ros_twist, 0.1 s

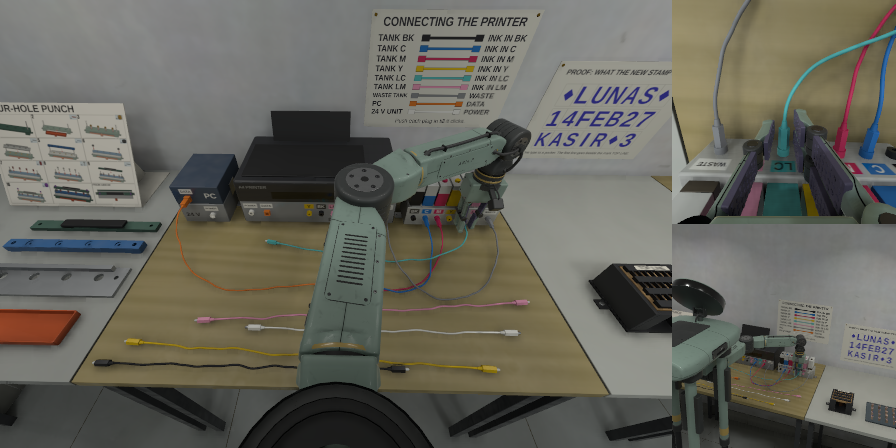R 767 -357 44, 0 0 -100, -1 100 0, 22. Base. Head 0 45. Camera 237 0 569, 71 0 -71, 0 -100 0

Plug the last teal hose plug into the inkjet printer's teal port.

twist: {linear: {x: -0.004, y: 0.000, z: 0.055}, angular: {x: 0.00, y: 0.00, z: 0.00}}
gripper: {position: 0.022}
cmd_vel: {linear: {x: 0.000, y: 0.000}, angular: {z: 0.00}}
head: {pan: 0.00, tilt: 0.00}
